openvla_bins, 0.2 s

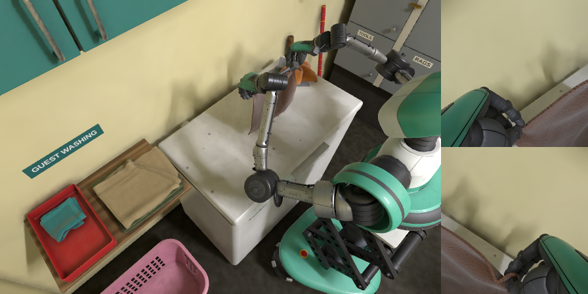R 282 -318 1125, -14 56 82, -71 -63 31, 0, tips 14 41 123, 22 53 126, 4 55 125, -12 48 121, -28 50 109. L 124 -201 1053, 8 39 92, 60 71 -36, 0, tips 17 -49 121, 24 -57 126, 4 -49 125, -13 -47 122, -28 -49 110. Base. Camera 1906, -4 -56 -83

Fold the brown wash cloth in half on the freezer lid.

128 128 128 128 128 128 0 128 128 128 128 128 128 128 128 128 128 128 128 128 128 128 128 128 128 128 128 128 0 128 128 128 128 128 128 128 128 128 128 128 128 128 128 128 127 127 128
